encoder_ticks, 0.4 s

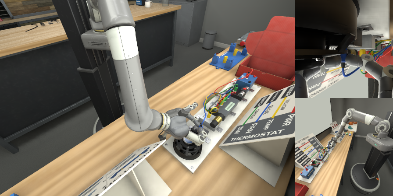R joints 51 69 -2 83 -76 -74 -35, 629 -352 881, 76 43 -48, -47 88 5, 6, tips 0 -17 157, 30 95 176, 0 13 160, -30 102 174. Torso joints 859. Base. Camera 544 -732 1356, -25 70 -67, 95 29 -5
2633,2838,2026,2991,1183,1210,1652,6,0,-17,157,30,95,176,0,13,160,-30,102,174,859,0,0,2048

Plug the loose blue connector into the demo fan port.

2632,2842,2026,2991,1184,1213,1653,0,0,-2,148,30,95,176,0,-13,143,-30,108,170,858,0,0,2048
